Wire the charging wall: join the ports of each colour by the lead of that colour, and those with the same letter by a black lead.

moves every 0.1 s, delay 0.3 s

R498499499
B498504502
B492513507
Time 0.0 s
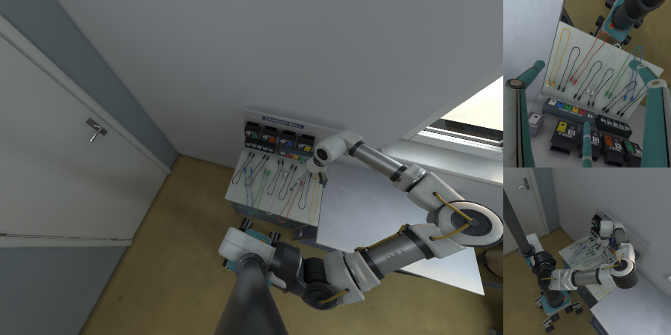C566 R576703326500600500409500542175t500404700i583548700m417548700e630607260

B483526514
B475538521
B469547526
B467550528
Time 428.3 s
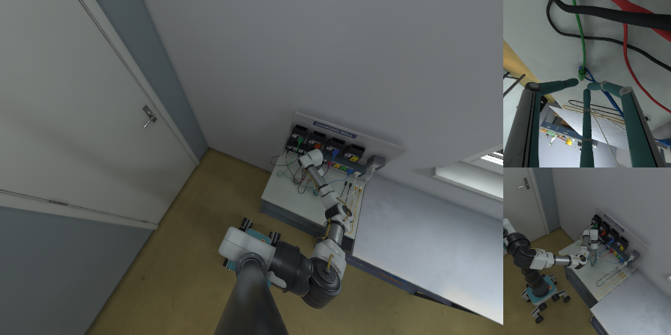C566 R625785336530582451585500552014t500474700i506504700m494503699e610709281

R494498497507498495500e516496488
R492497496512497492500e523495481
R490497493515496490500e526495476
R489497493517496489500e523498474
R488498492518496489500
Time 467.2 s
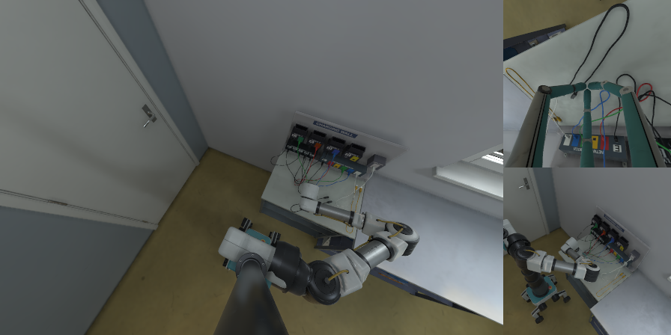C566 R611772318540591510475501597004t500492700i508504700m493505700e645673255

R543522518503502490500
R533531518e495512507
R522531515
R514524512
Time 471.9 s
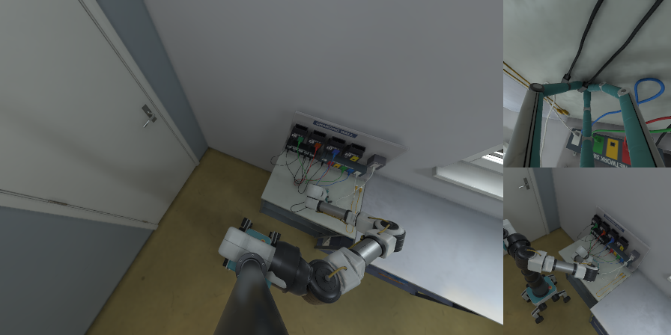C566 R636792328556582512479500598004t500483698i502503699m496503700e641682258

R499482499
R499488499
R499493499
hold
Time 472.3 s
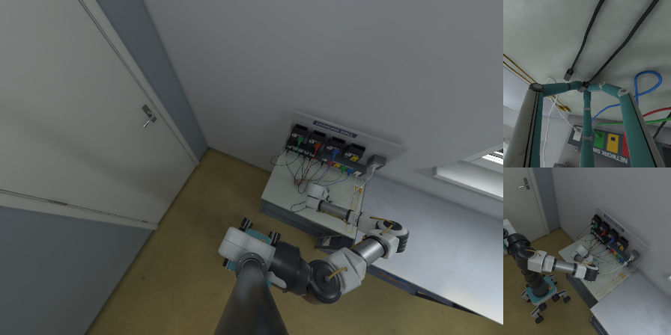C566 R636788328556582513479500598004t500483698i502503699m496503700e642680257

hold
hold
R487494499500497499500
R475489498500493499500
R459483496501488499500
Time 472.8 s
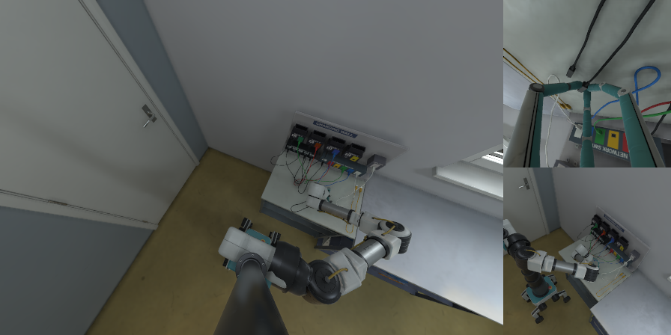C566 R636786328556582512479500598004t500483698i502503699m496503700e643679256

R450479495501485500500e500497502
R443476494501482500500e499496505
R440476496501481500500e497496510
R440479502502480500500e494499514
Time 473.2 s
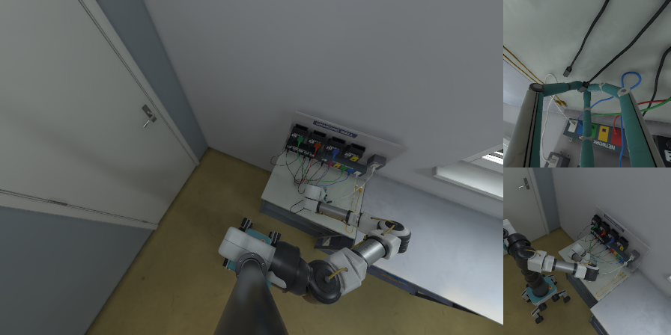C566 R628782327555582518470499595004t500483698i502503699m496503700e642679257

R441484508502479499500e491508515
R442489516502478500500e489515514
R443492520502478500500
R445493523502478500500
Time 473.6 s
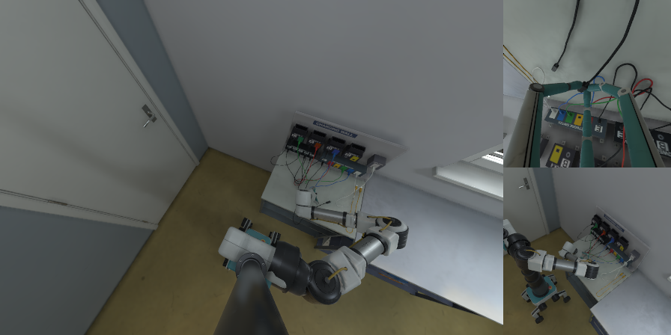C566 R607775328549581531449498586004t500483698i502503699m496503700e641678261

R445494524502478500500
R447495526502477499500e485499526
R450495530502478500500e485495526
R461495539502479500500e487490523
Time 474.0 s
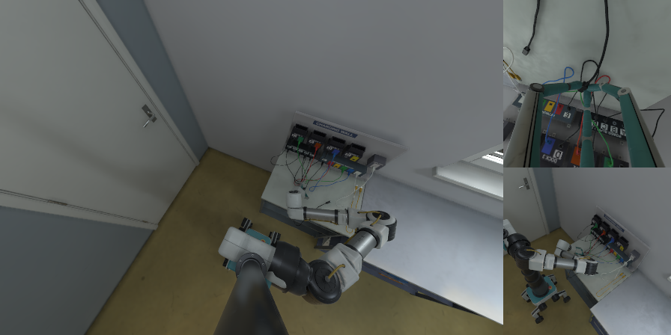C566 R588772336540580545429496570004t500483698i502503699m496503700e637682267

R473495549502482500500e490487520
R485495556502484500500
R491496560501486500500t500533485i458474470m545474468
R497498561501488500500
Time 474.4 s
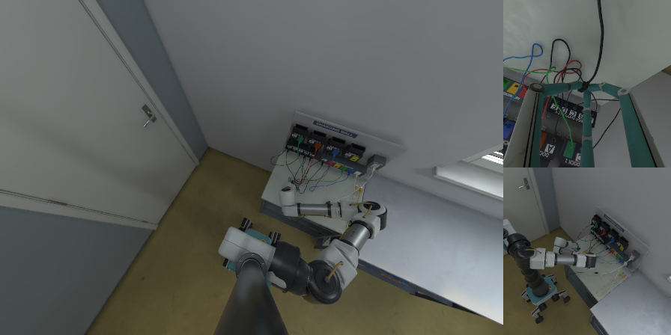C566 R571771350526579556412496547004t500483698i502503699m496503700e630681279

R503502561501490500500t500533486i458474471m545474469e491488515
R511506560t500535484i455473467m548472465
R517510558501496500500t500540481i451470461m552469459
R521514554t500544478i447467456m556467453
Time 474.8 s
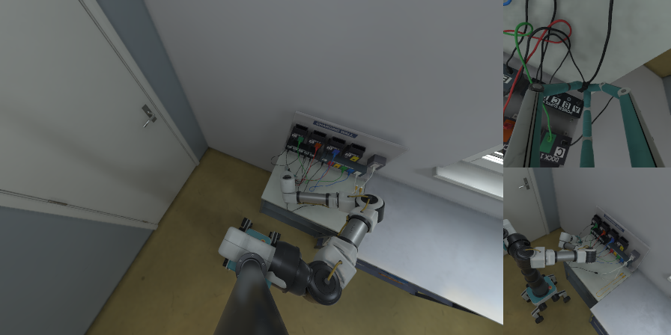C566 R568770368518578560406495535004t500484697i502503699m496503700e627677283

R522515548e487505511
R519512538e488504510
R514509527
R508505515
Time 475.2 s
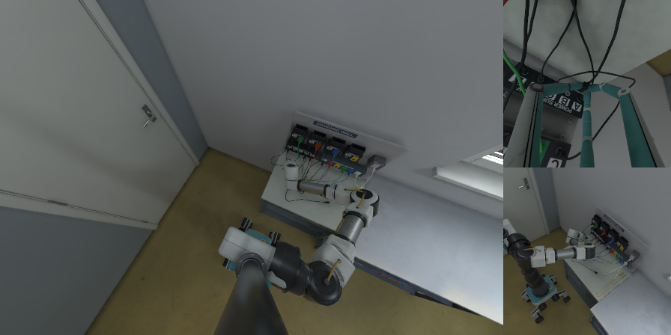C566 R574774388516578561405495530003t500484697i502503698m496503700e623676288

Rt500537483i453471465m550471462
Rt500530487i461475473m543475471
hold
hold
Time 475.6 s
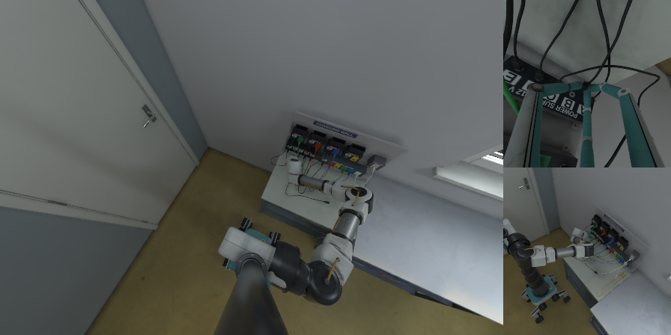C566 R580778397515578561405495530003t500484697i502503699m496503700e619678291

hold
hold
R499499499
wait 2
R503499510499502499500
R506499520498503498500
R508499525
R507499521500502501500
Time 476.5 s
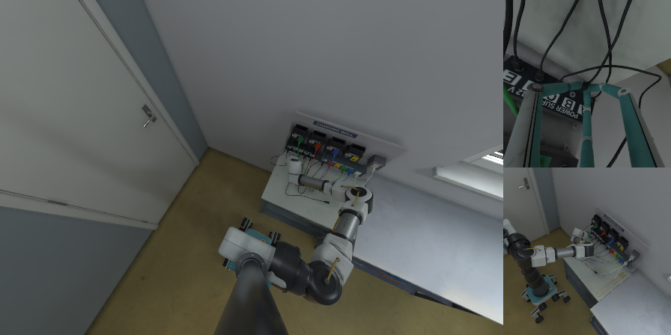C566 R580778397515578561405495530004t500484697i502503699m496503700e619678291

R507498515501501503500
R506498511502500504500
R504498507502500503500
hold
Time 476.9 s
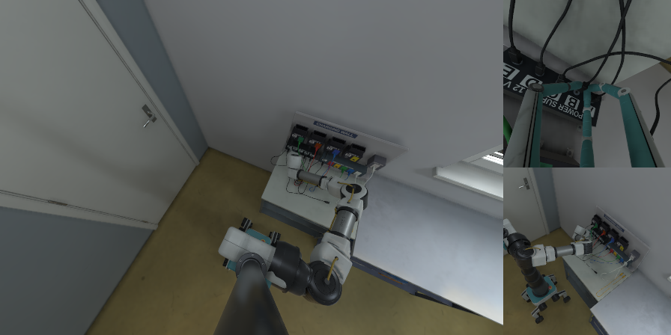C566 R583779405517579560406495533004t500484697i502503699m496503700e615678295

R501498502501500501500t500536484i455472467m548472465
Rt500540481i451470462m552469459
Rt500544478i447467456m556467453
hold
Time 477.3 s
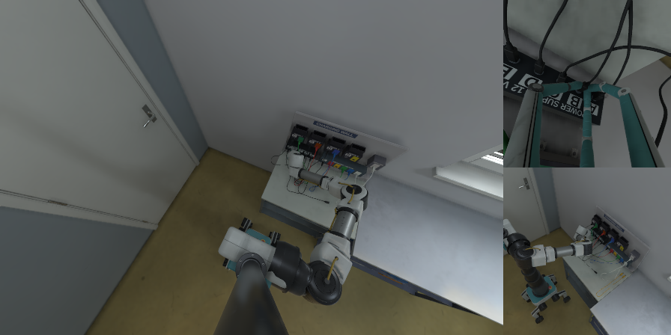C566 R584778407515578561406492533004t500484697i502503699m496503700e616679295

R501497501
R502495502
R501495503
R499497504
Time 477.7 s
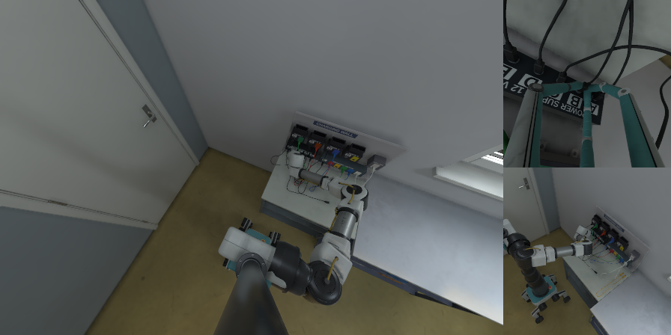C566 R584778407514578561406491533003t500485696i502504699m496503700e616679294

R498500504
R498503503
R500504503
R503504501e499501501
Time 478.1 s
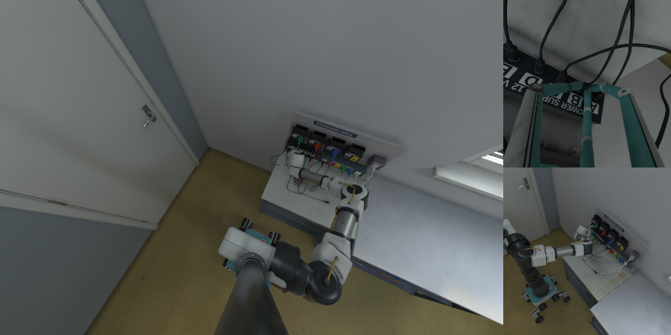C566 R584778408514578561406491533003t500485696i502504699m496503700e616678295

R505503500
R507500500
R507497500
R506494500t500541480
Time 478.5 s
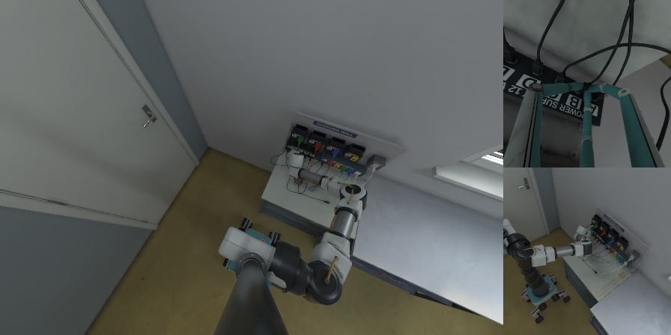C566 R584779408514578561406491533003t500486696i501505699m496504700e615679295

R504493501i447466456
R501493502
R500495503
R500499503
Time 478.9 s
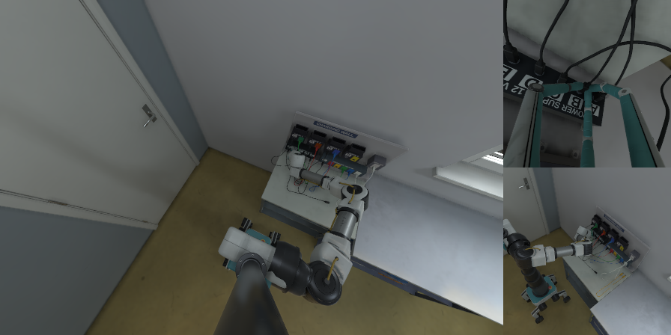C566 R585778407514578561406491533003t500486696i503504699m497504700e616678294

R500501502
hold
hold
hold
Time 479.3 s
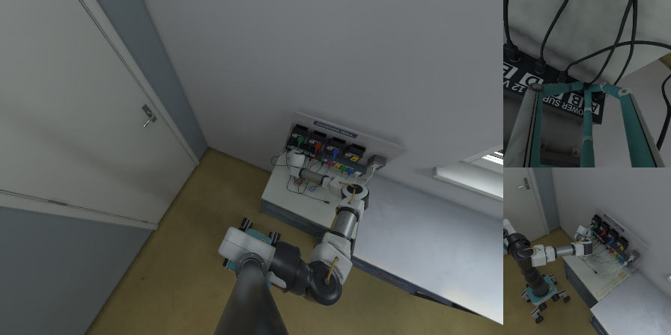C566 R584778408514578561406491533003t500486696i502504699m497504700e616678295

R503498503
R504498503
R505497505
R505497506
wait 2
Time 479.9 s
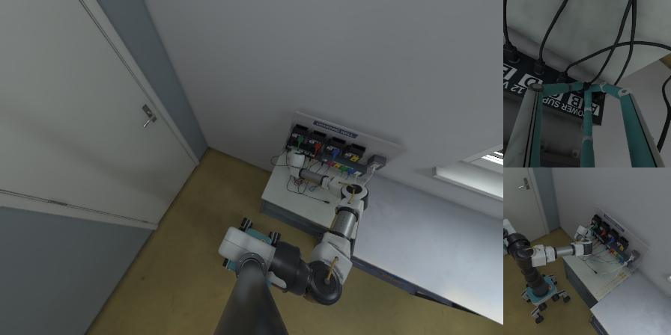C566 R584778408514578561406491533003t500486696i503504699m497504700e616678295

hold
R505497506
R506497507
R507497508
R506497508
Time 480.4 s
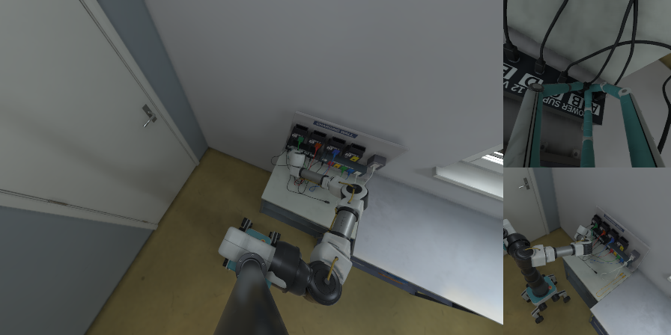C566 R585778408514578560406491533003t500486696i503505699m497504700e616678295

hold
hold
Rm554465454
hold
